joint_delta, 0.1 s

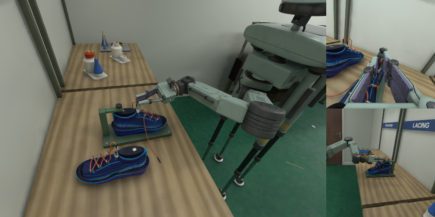R joints -41 108 92 138 163 96 -122, 753 -145 176, 100 3 -8, 5 -96 28, 12. Torso joints 602. Base. Camera 960 341 577, -43 -64 -64, -87 48 10

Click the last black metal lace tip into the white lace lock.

R499503480531483531501500 B500500500
